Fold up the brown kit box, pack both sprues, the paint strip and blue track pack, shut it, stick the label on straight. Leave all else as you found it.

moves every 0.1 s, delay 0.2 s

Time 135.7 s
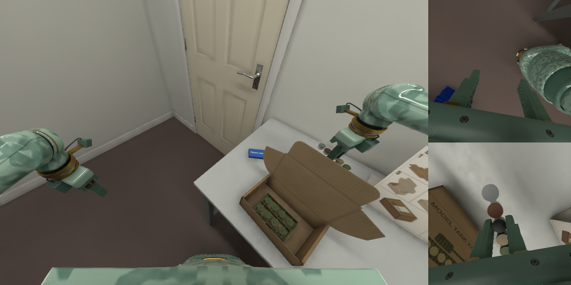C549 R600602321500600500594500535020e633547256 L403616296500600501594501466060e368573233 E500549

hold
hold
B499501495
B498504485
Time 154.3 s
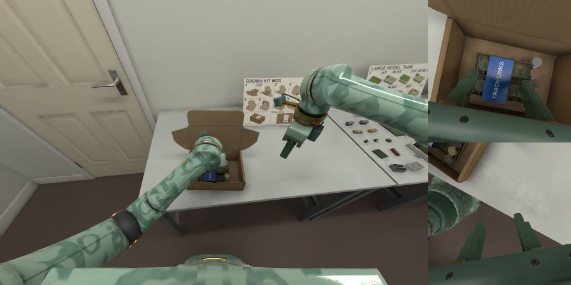C549 R555592322500600500561500579045e616547284 L493627330500591541600500500065e442608267 E500549

R453473529501480500497 L443496493498500500497
R452472530501481501500 L440498493498500501500
R453473529501481501500 L441498493498500501500
R455475529501481500500 L441498492498499500500
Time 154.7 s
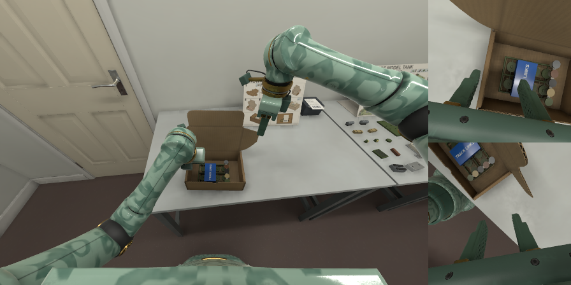C549 R537581333500600499538500593039e595541299 L477621328501592539600499500059e433611262 E500549

R459479526501483500497 L440499492497499500496
R470492519501488501500 L439499493
R484504511501493501500 L440498493498500501500
R495507505501497500500 L441497492498500500500e464490481
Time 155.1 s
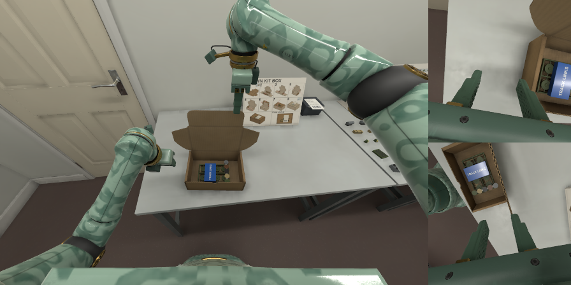C549 R515569347501600499507501600036e571534307 L448620324501593537600499500055e417611254 E500549

L443497493498500500496e471491480
L447498493498500500500e477491483
L456498493498499501500e482492486
L489501496498499501500
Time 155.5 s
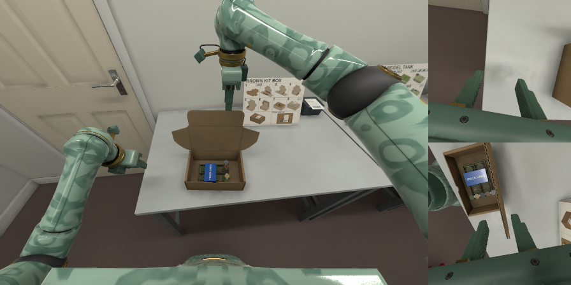C549 R510570350501600499500501600036e565536307 L422619320501594534600499499051e401606245 E500549

L522502498498500501495
R501500500 L545503500498500501500e502497516
L555503500e505497523
L559504500499500500500e507495529
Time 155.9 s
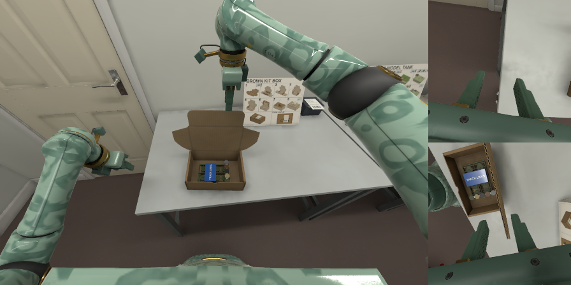C549 R510570350500600500500500600036e565536307 L416619319500595531600500500046e397604243 E500549

L559504500498500500496e511495532
L559504500498500500500e515492536
L560503500e517490538
L558504500499500499500e525493536
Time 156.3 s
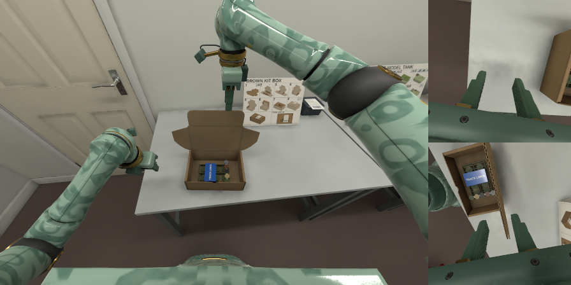C549 R510570350501600500500500600036e565536307 L441621319499596529600501500042e400602255 E500549

L553506501498500499500e527494531
L539510502e523498518
L523513503500500499497e518505504
L510509501
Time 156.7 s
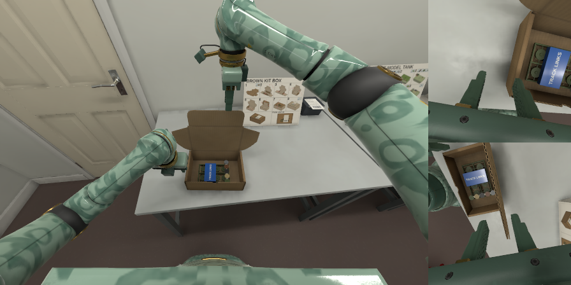C549 R510570350500600500500500600036e565536307 L466624320499596526600501500042e410599271 E500549

hold
L501499500500501500500
hold
hold
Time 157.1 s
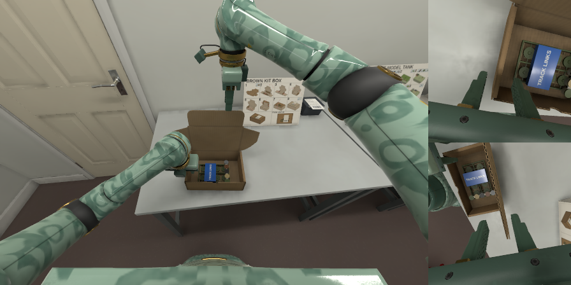C549 R510570350500600500500500600036e565536307 L472627321500597526600500500039e414601272 E500549

hold
R500507499 L500510502
R500515499500500500497 L500521505
R501518500 L500524506
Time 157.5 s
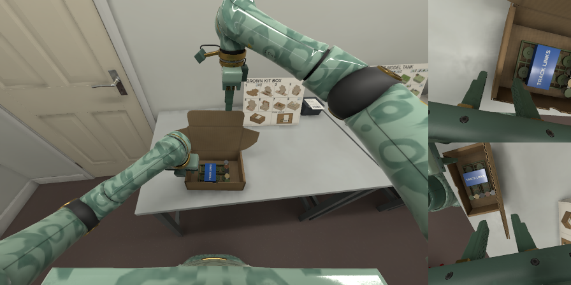C549 R510571350500600500500500600036e565536307 L472628321500597526600500500039e415600272 E500549

R500517500500500500495 L500522506500500500495
R500513499 L501516504
R500510499501500500495e500512500 L500511502501500500495
L500505501
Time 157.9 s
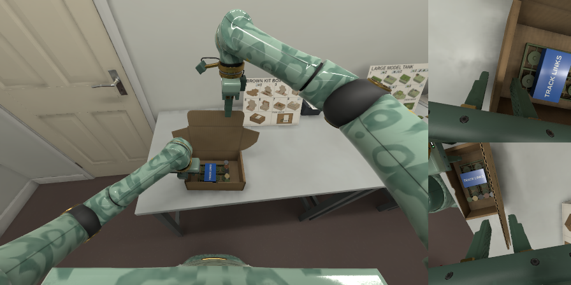C549 R510578350500600500500500600028e566541307 L472638324500597525600500500034e416603269 E500549

L500502500500500499496
hold
R500500500500500500495 L500499500500500500495
L500499500
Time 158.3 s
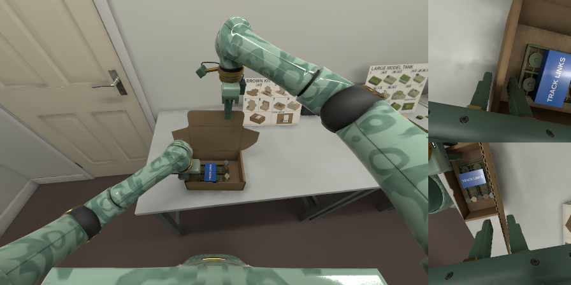C549 R510580350500600500500500600023e566544307 L472640324500597526600500500026e416603268 E500549

R500500499500500500495 L500500499500500500495
hold
R500499499500500500496 L500499500500500500495
L500499500
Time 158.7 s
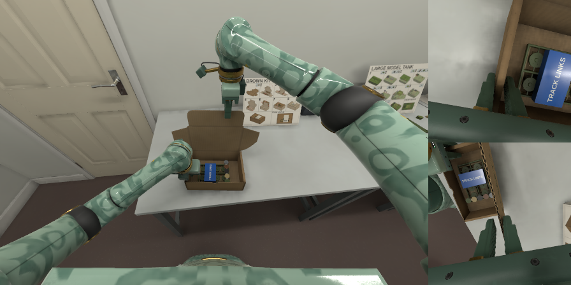C549 R510580350500600500500500600013e566544307 L472640324500597526600500500016e416603268 E500549

R500499500500500500497 L500499500500500500497
hold
R500500499500500500497
hold
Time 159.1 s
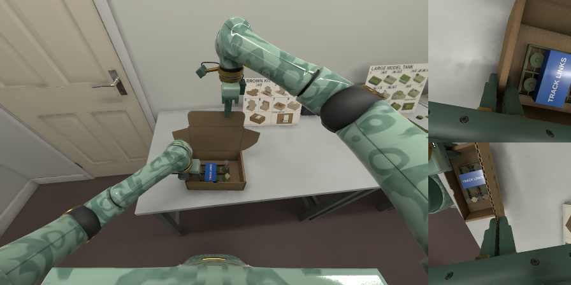C549 R510580350500600500500500600003e566544307 L472640324500597526600500500009e416603268 E500549

L500499499500500501497
R500500500500500500505
hold
hold
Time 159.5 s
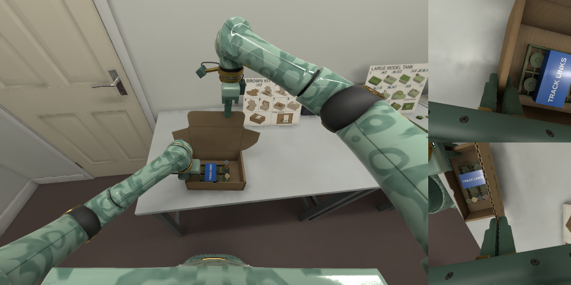C549 R510580350500600500500500600002e566544307 L472640324500597526600500500009e416603268 E500549

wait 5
R500500497506499500500
R500500494512499500500
R501501491519500500500
R501503489525500500500
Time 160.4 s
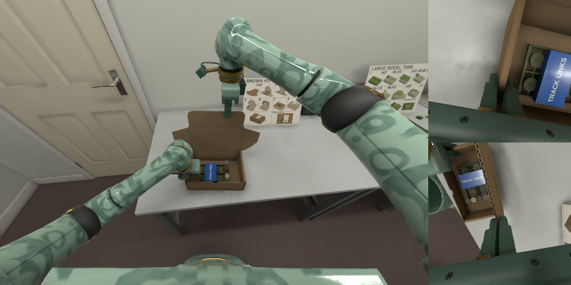C549 R510580350500600504500496600002e567545307 L472640324500597526600500500009e416603268 E500549

R501505489529499500500 L500499499
R500507489531499500500e518524492
R500509489532500499500e513527492
R500511490533500499500
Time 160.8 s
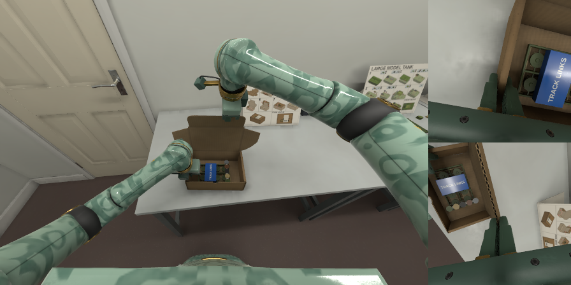C549 R510581346500592538500462592003e577550305 L472640324500597526600500500009e416603269 E500549

R501512492533500499500
R501513493532500500500
R501514495531500499500
R500515496531500499500
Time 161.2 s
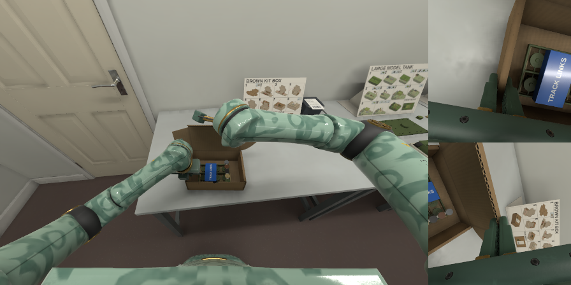C549 R510585341500563578500422563003e582562301 L472640324500597525600500500009e416603269 E500549

R500514497530500499500
R501514498529500499500e493515495
R501513500526500499500e491512497
R501511502523500499500e490513496
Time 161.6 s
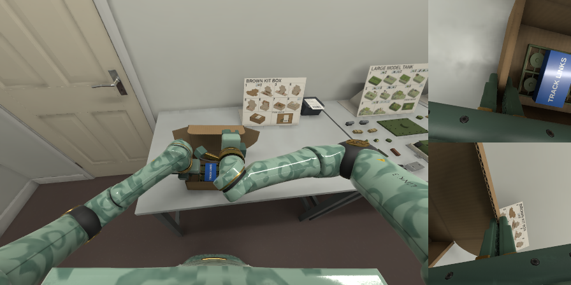C549 R510590339500520598500402520003e581573297 L472640324500597525600500500009e416603268 E500549

R500509502519500499500e490512496
R501507501514500500500e492509496
R501504500508501500500
R501500500500501499500
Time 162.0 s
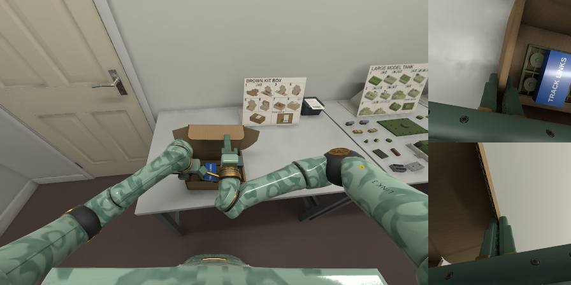C549 R510595339499484599500401484002e577578295 L472640324500597526600500500009e416603268 E500549

R501495498489501500500
R501490496480501500500
R501487497474501500500e511486505
R501486500471501500516e509484506
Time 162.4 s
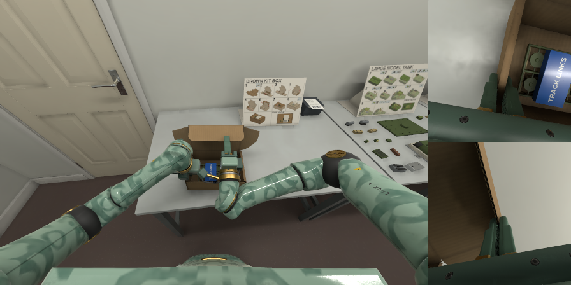C549 R510595339500485599500401485002e578579295 L472640324500597526600500500009e416603268 E500549

R500487502472500500500e507486505
R499487502475500500518e503488505
R499488499480500501500 L500499500500500500500
R499488495485500501504
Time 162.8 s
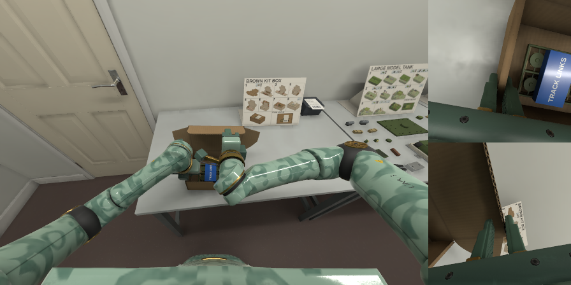C549 R511590338501523597500403523018e582572297 L472640324500597526600500500009e416603268 E500549

R500487487490500500500
R500484481494500500500e492503501
R500483479495500500500e491495505
R500483481496500500500e492485508
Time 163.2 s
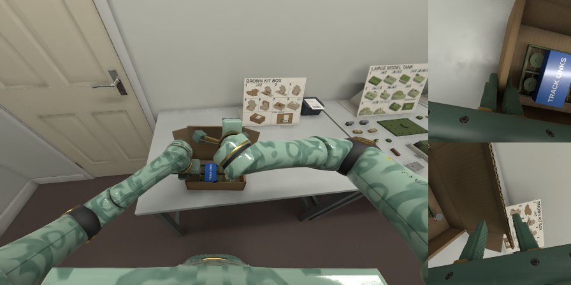C549 R510585336500551586500414551040e581571298 L472640324500597526600500500009e416603268 E500549

R500489488
R500496496
hold
hold
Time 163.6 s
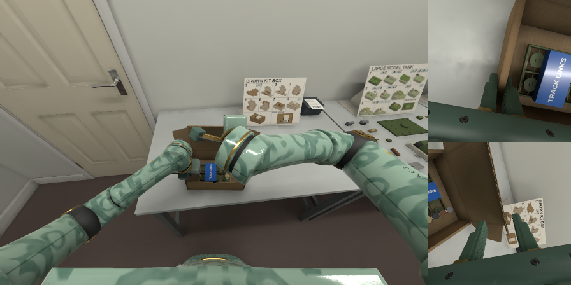C549 R510578329499556583500417556040e578567300 L472640324500597526600500500009e416603268 E500549

hold
R517505501491502506500e524496494 L500497499500500500517
R533511503482503513497e548497484 L500492497500500500521
R541512503479502516500e557504473 L501478494
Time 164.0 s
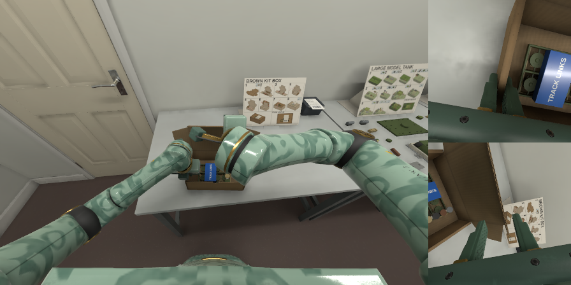C549 R511579328499557582501418557040e578567301 L472640324500597526600500500009e416603268 E500549

R543512503478502517497e556507466 L500465491500502500500
R543511503477502518500e553505461 L496460493501506500500
R542511503476503518500e546502461 L492461497502512500500
R542511503476503518500 L486464504504520499500e482488505
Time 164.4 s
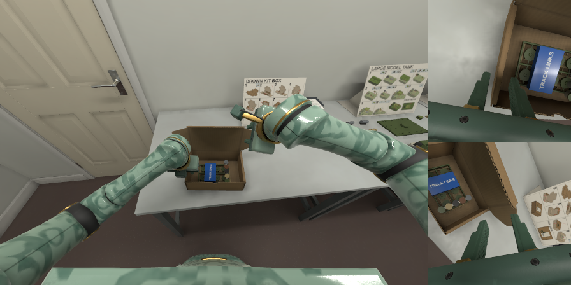C549 R529584330485579559521444580036e601567290 L472629321501596527600499498030e415602270 E500549

R540509505478501517500 L482468509505527499500e479491498
R531507513480496514500 L480469511505531498500e478490497
R518505523484489511497 L480469511505531498503e480490497
R503505534489482508497 L479470512506531498500
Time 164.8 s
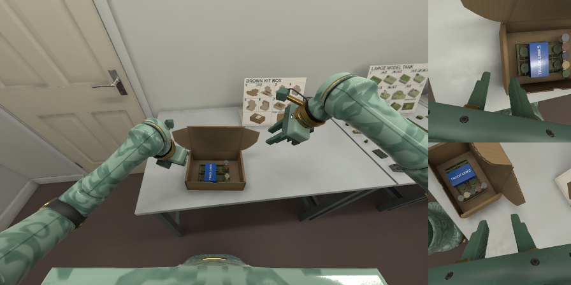C549 R545588332467588533532478592036e618567275 L466615323510595531596499471030e407597272 E500549

R492505539494478506500 L480470512506531498500
R487508530497482503500 L479469511506531498500e486489501
R489510516499489501500 L480470511506531498500e491489504
R494507506 L486475515505531497500e498488511
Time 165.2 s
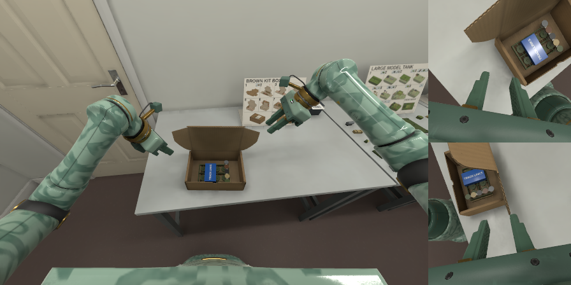C549 R547591347449586504507500600033e610567283 L456600328529591530567502426033e399592271 E500549

R498503501501499499500 L493480523503531496500e507486521
L502490535499530496500e521485532
L510500540497527496500e532482537
L513507531497520497500
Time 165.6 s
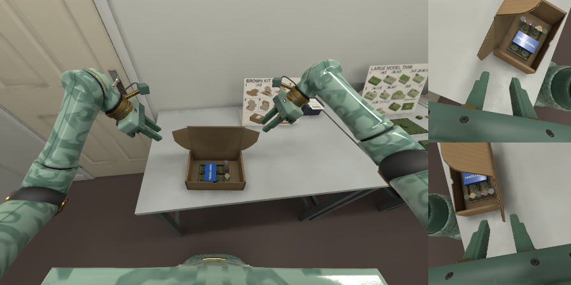C549 R545593350448586500500500600033e604568288 L451590338545588517526505404033e398586276 E500549

L512510518499511498500
L506508507500504499500
L502503502
hold
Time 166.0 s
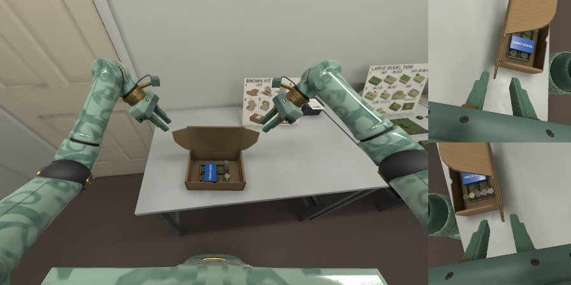C549 R545593350449586500500500600033e604568288 L456594349552585500500500400033e410581288 E500549

hold
hold
hold
R495508500 L506509499
R491517500 L512518499
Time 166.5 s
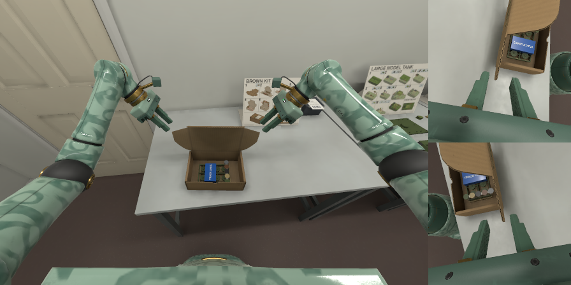C549 R545593350449586500500500600033e604568288 L456594350552585500500500400033e411581289 E500549

R489520500 L513519500
R490516500500500500496 L511516500500500501496
R492512499 L508512499
R495507499500500500496 L504508499500500500496
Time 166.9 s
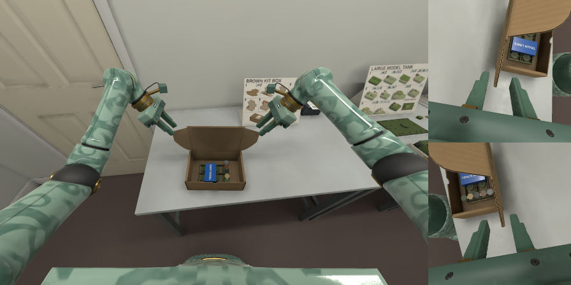C549 R542599350449586500500500600033e602572288 L460600350552585500500500400033e415585288 E500549

L502503499
R500501499500500500496 L501500499501500500496
R500500499
R500499500500500500496 L500499500500500500496
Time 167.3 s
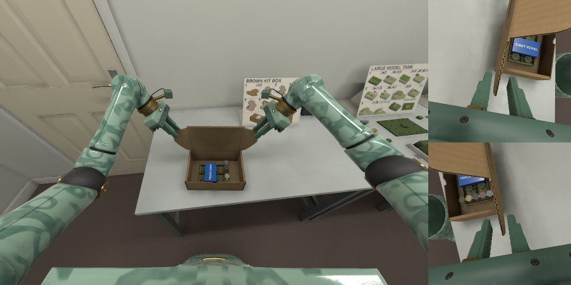C549 R540603350449586500500500600025e600574288 L462604350552586500500500400025e417587287 E500549

R500499500 L500500500
R500500499500500500496 L500500500500500500496
R500500499
R500499499501500500497 L500499499500500500497
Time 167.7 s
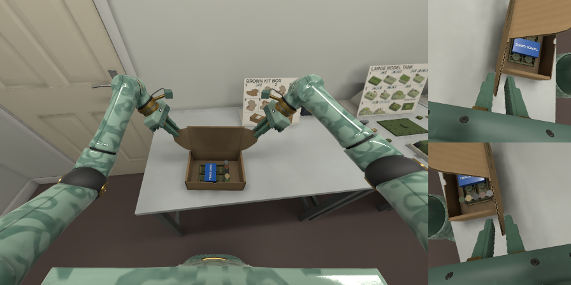C549 R540603350449586500500500600017e600574288 L462604350551586500500500400017e417587287 E500549

hold
R500499500500500500497 L500499499500500500497
hold
R500500500500500500497 L500500500500500500497
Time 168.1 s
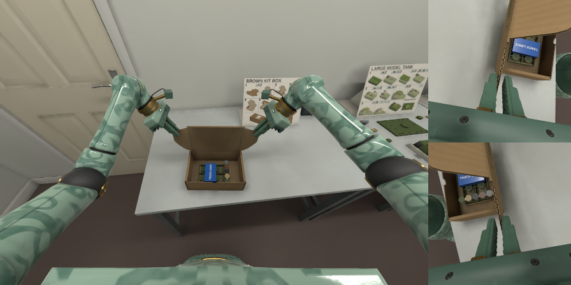C549 R540603350449586500500500600010e600574287 L462604350551586500500500400010e417587287 E500549

R500500499
hold
hold
hold
